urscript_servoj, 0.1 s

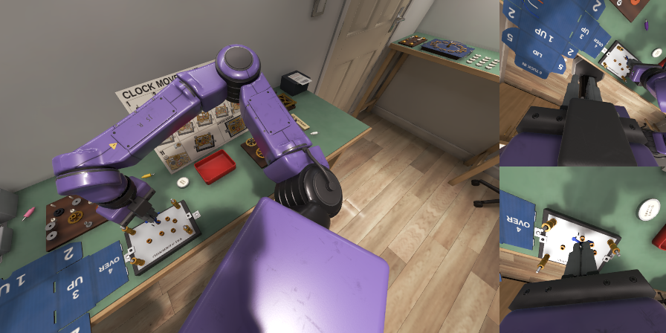R joints 117 32 72 115 82 94 42, 404 -58 84, 0 0 -100, 13 -99 0, 6. L joints 157 36 58 99 2 -121 92, 406 156 316, 0 0 -100, 0 -100 0, 18. Torso joints 673. Base. Head -59 54. Camera 88 -63 529, 30 -50 -81, -86 -52 0
servoj([2.0468, 0.5509, 1.2632, 2.0064, 1.4292, 1.6389, 0.7373]) # right
rq_move(240) # right
servoj([2.7333, 0.6346, 1.0085, 1.7325, 0.0333, -2.1035, 1.6026]) # left
rq_move(206) # left
set_torso([0.673])
set_base([0.000, 0.000, 0.0000])
set_head([-1.0283, 0.9411])

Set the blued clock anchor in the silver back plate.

servoj([2.0422, 0.5474, 1.2608, 2.0025, 1.4265, 1.6347, 0.7384]) # right
rq_move(255) # right
set_base([0.000, 0.000, 0.0005])
set_head([-1.0271, 0.9412])
